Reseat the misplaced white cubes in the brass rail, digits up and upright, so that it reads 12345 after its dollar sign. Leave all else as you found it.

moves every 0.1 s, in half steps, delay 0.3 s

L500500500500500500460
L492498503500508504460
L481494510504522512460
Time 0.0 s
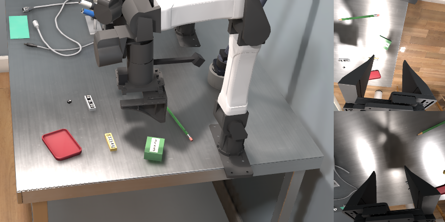C537 R499711585502600502517502402075 L513695504500600501517501401075

L473494515506536517477
L469496520507544520500
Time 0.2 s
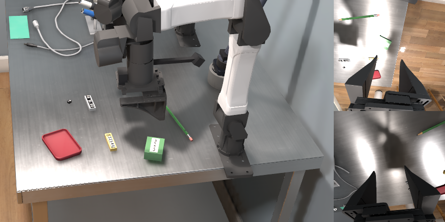C537 R499711585502600502517502402075 L513695504499600501516501401049

L463500522507552522500
L459506523508556524500
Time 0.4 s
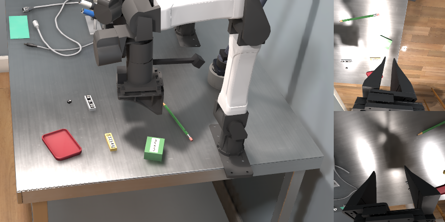C537 R499711585502600502518502402075 L512695505497600502509503400015

L456512526508562524500
L455520527510566525500
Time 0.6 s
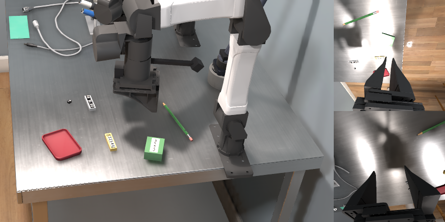C537 R499711585502600502517502402075 L509695506492600505494505400015

L452534529510570525500
L449550525510568523500
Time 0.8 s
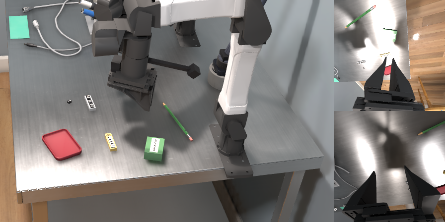C537 R499711585502600502517502402075 L505696508486598510476506403015

L449562525510568523500
L450570523511566521500
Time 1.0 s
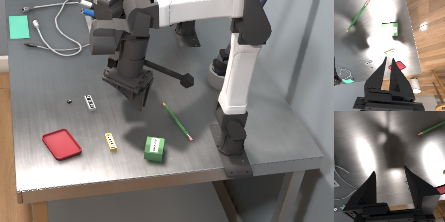C537 R499711585502600502517502402075 L500698511481597516456506411015

L455576521510560519500
L459576516508552518500
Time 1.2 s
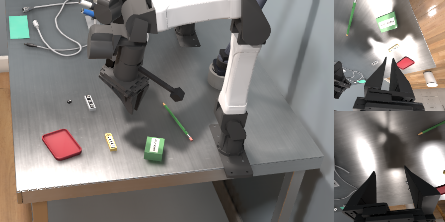C537 R499711585502600502517502402075 L496702512478595523437504422015

L464574514507546516500
L471568514508540514500
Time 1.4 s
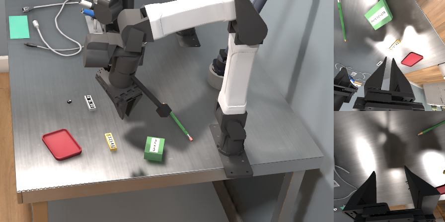C537 R499711585502600502517502402075 L491709514476592531422501437015

L480550512505528508500
L493530508503516503500
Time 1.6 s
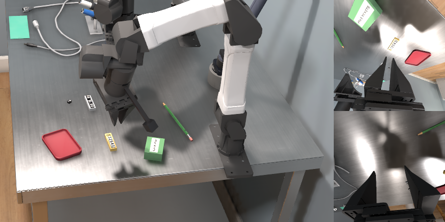C537 R499711585502600502517502402075 L487715515476590536413497450015

L499514502502506501500
hold
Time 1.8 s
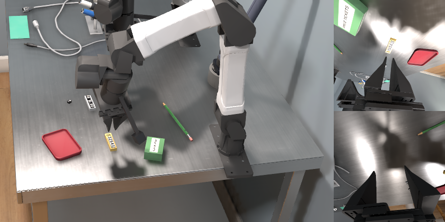C537 R499711585502600502517502402075 L484721516477588540408494461015

hold
L501512503
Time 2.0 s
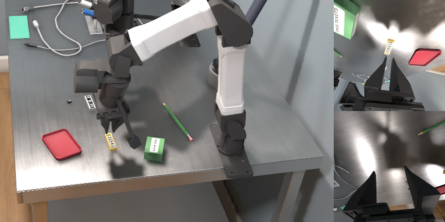C537 R499711585502600502517502402075 L484722517477588541407492464015

L501520503504504501500
L501530503507504503500
L504534501507506505500
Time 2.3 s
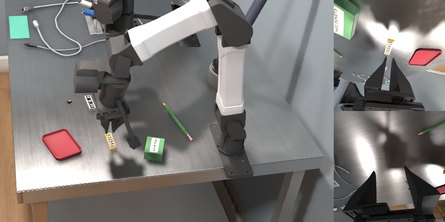C537 R499711585502600502517502402075 L484722517477588541407492464015

L504534501507504505500
L504526501506504502500
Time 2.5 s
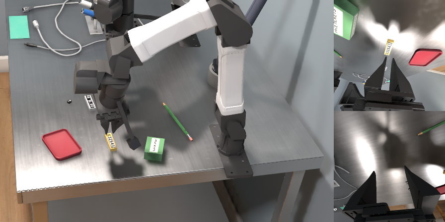C537 R499711585502600502517502402075 L484723517477588542407492465015

L503520503
L501514503502502501500
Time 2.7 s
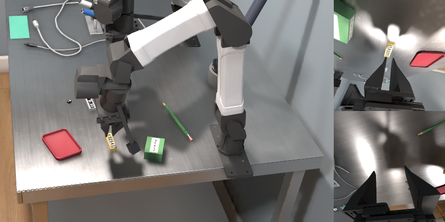C537 R499711585502600502517502402075 L484725517476587544406491466015

hold
L502508501
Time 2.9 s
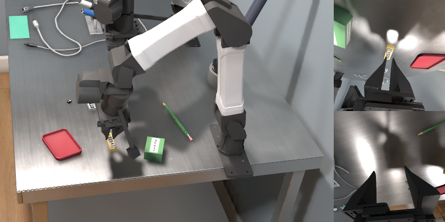C537 R499711585502600502517502402075 L484728517475586545406491467015

hold
hold
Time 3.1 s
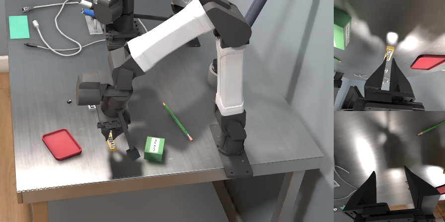C537 R499711585502600502517502402075 L484728517475586545406490467015

L503498499502500501500
L503494497500498500500
L507500498501498498500
L508508501502498494500
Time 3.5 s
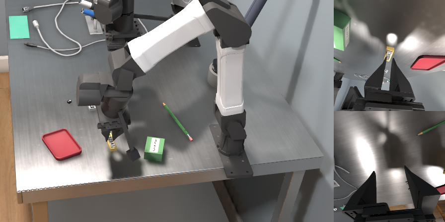C537 R499711585502600502517502402075 L484728517475586545406490467015

L508514501502500494500
L508518501501500492500
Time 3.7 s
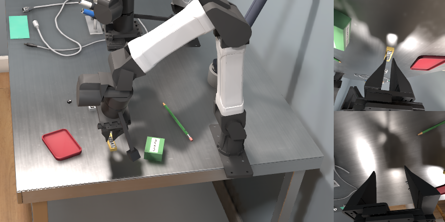C537 R499711585502600502517502402075 L485728516475586545406491466015

hold
L509512499
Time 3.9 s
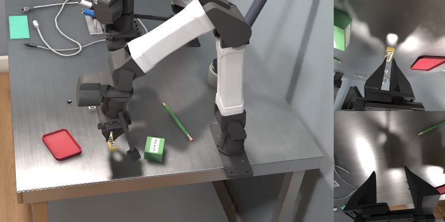C537 R499711585502600502517502402075 L485729517476586545406491466015

hold
hold
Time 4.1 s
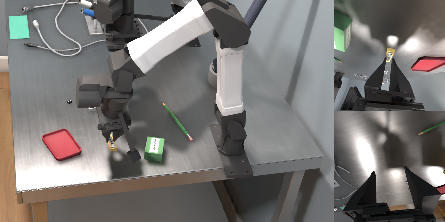C537 R499711585502600502517502402075 L485730517477586546406492466015

hold
L504504501501500498485
L502502501500500500500
L500500500
hold
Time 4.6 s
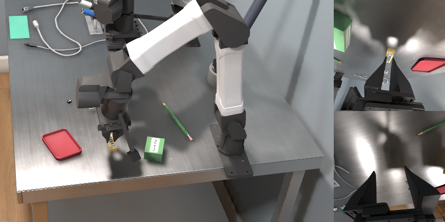C537 R499711585502600502517502402075 L485730517477586546406492466015

hold
hold
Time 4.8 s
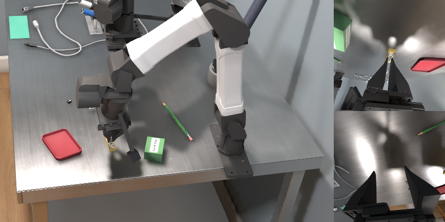C537 R499711585502600502517502402075 L485729517476586546406492467009

hold
L503488499499500504500
L500474500499500508500
L496470499498500510500
L493476497499502508500
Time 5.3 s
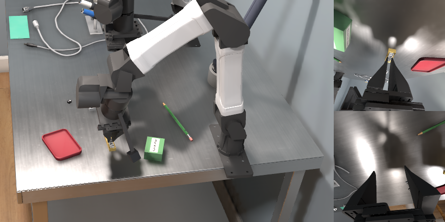C537 R499711585502600502517502402075 L485729517477586546406492467009

L483492493
L471500491
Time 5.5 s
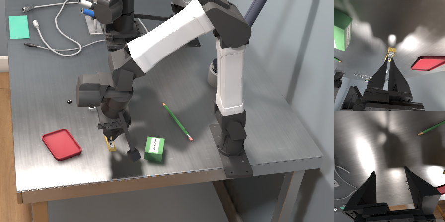C537 R499711585502600502517502402075 L484728517475585545406490466009

L463506490502502501500
L464514493503502499500
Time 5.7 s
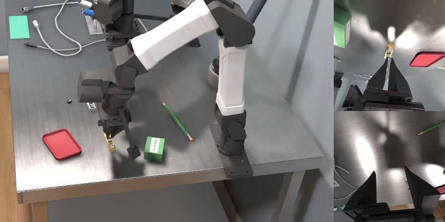C537 R499711585502600502517502402075 L484726516473585545406488467009

L474518494501502496500
L484518496502502494500
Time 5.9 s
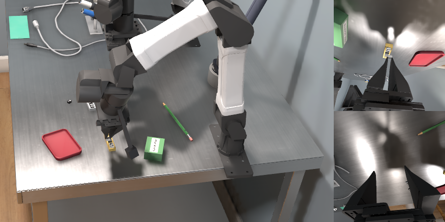C537 R499711585502600502517502402075 L482726516473585545406487467009

L491516496502502494500
L496516499502500494500
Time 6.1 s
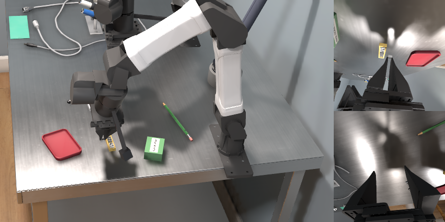C537 R499711585502600502517502402075 L479727515473585545406487468009

hold
hold
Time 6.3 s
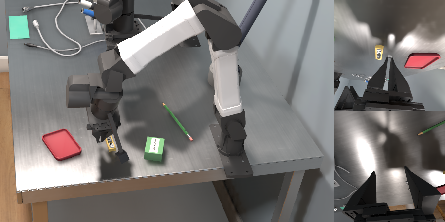C537 R499711585502600502517502402075 L478729515475585546406489468009

hold
hold
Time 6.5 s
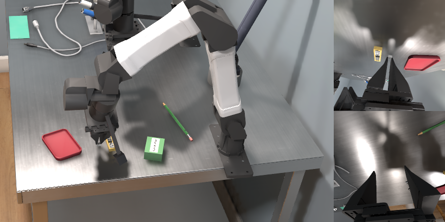C537 R499711585502600502517502402075 L478730515476586546406491468009

hold
L502508501501500496500
L504514500
L504512500501500496500
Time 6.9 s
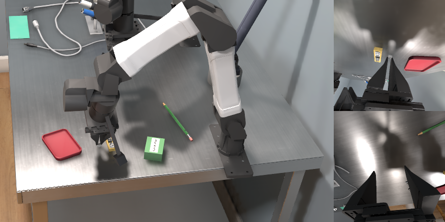C537 R499711585502600502517502402075 L478731515476586546406491468009

hold
hold
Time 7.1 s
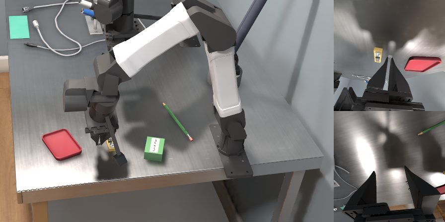C537 R499711585502600502517502402075 L478731515477586546406492468009

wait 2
L503506499501500498510
L503502499500500500506
L502502501
hold
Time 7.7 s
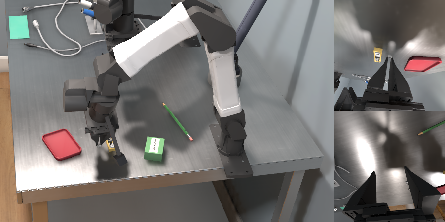C537 R499711585502600502517502402075 L478731515477586546406492468009

hold
hold
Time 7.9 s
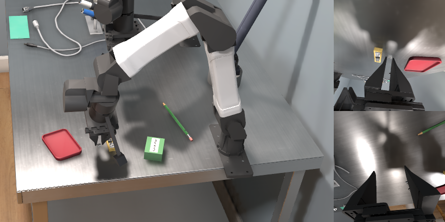C537 R499711585502600502517502402075 L478731515477586546406492468015

hold
L501484498499500504500
L504470500497500507500
L513468511495500507500
L522478521492500505500
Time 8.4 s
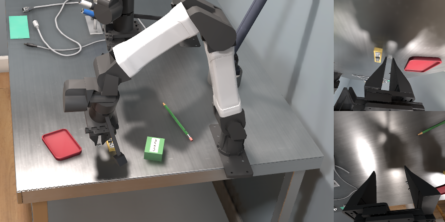C537 R499711585502600502517502402075 L478731515477586546406492468015

L526492527491500501500
L526502527493500497500
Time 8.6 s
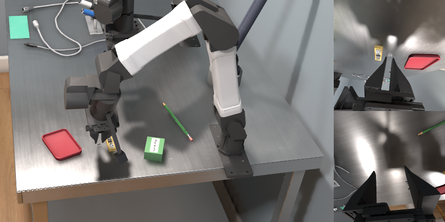C537 R499711585502600502517502402075 L478728515475585546406489468015

L519506518
L513506511496500499500
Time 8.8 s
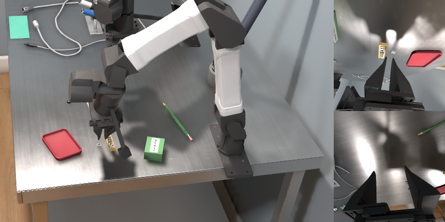C537 R499711585502600502517502402075 L480727517474586544406488469015

L507502505
hold
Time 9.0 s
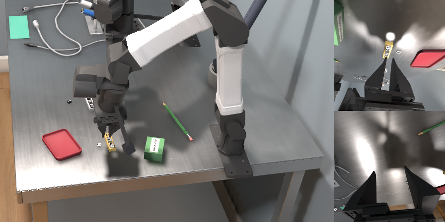C537 R499711585502600502517502402075 L482727520476587542406489469015

hold
hold
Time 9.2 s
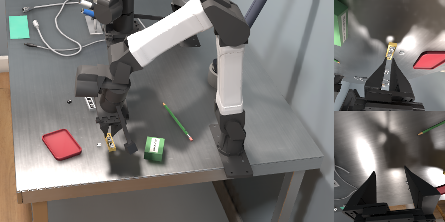C537 R499711585502600502517502402075 L483728521477588542405490469015

hold
L498502506499502502500
L499504508500504500500
L499506508
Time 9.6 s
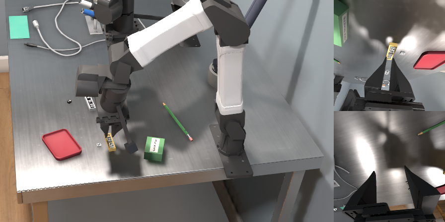C537 R499711585502600502517502402075 L483728521477588542405490469015

L500508504
L501512503500500496500
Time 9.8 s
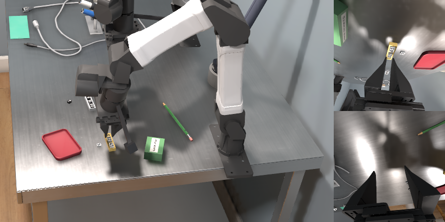C537 R499711585502600502517502402075 L483728521477588542405489470015

L504514501
L504514501
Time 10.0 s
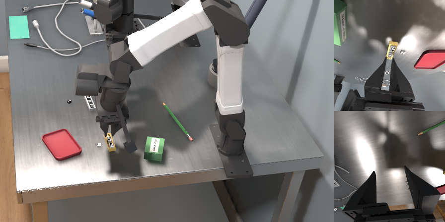C537 R499711585502600502517502402075 L483728522477588542405490471015

hold
hold
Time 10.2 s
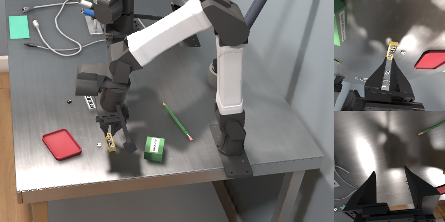C537 R499711585502600502517502402075 L483729522478588542405490471015

hold
hold
L503510497500498496500
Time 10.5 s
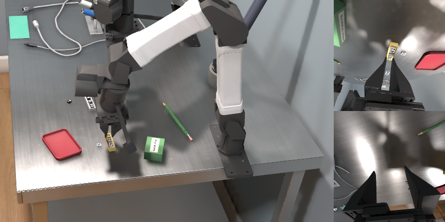C537 R499711585502600502517502402075 L483729522478588542405490471015

L505510493
L505508493501498496500
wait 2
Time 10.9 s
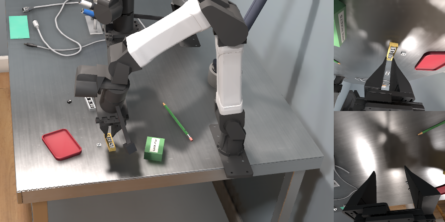C537 R499711585502600502517502402075 L483729522478588542405491470015

hold
hold
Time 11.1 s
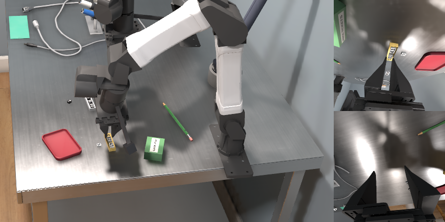C537 R499711585502600502517502402075 L483729521478588542405491470015

L503504499501500498485
L500500500500500500500
hold
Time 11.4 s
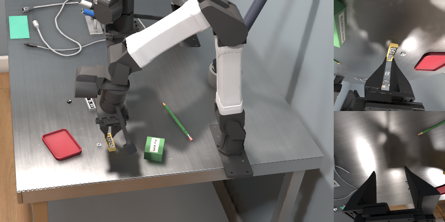C537 R499711585502600502517502402075 L483729521478588542405491470015

hold
hold
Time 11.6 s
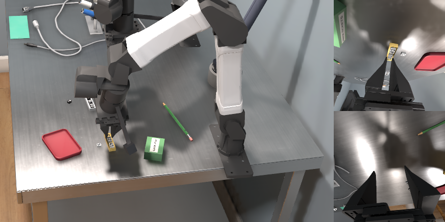C537 R499711585502600502517502402075 L483729521478588542405491470009

hold
L503486499499500504500
L503472499499500508500
L499468497500500511500
L499474497504502512500
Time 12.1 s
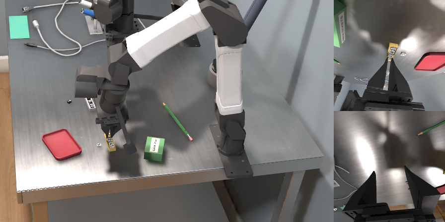C537 R499711585502600502517502402075 L483729521478588542405491470009

L501486492509504514500
L504494484513504516500
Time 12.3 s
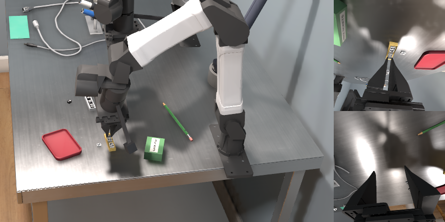C537 R499711585502600502517502402075 L483727521476588542405489470009

L503500482515502517500
L502502484513502516500
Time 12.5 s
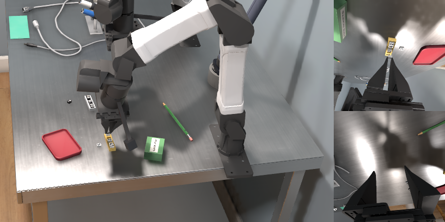C537 R499711585502600502517502402075 L483725521473587543406486470009

L502510488513502511500
L503516493510500506500
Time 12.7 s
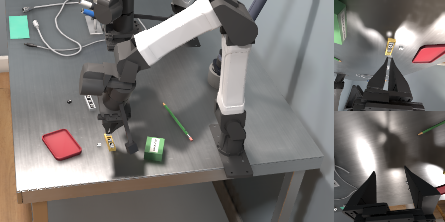C537 R499711585502600502517502402075 L483725519471584546406483470009

L501512498507500503500
L502510501
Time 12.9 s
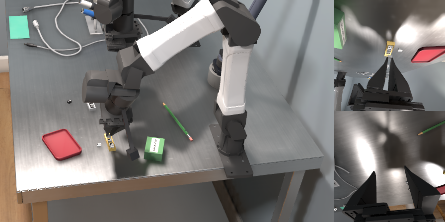C537 R499711585502600502517502402075 L484725518467580550407481470009

hold
hold
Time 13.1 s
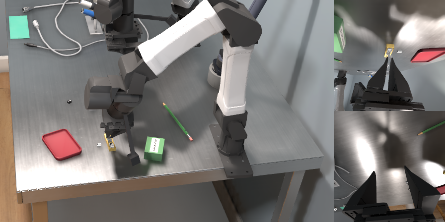C537 R499711585502600502517502402075 L484726517466578552407480469009

hold
L504506495501498498500
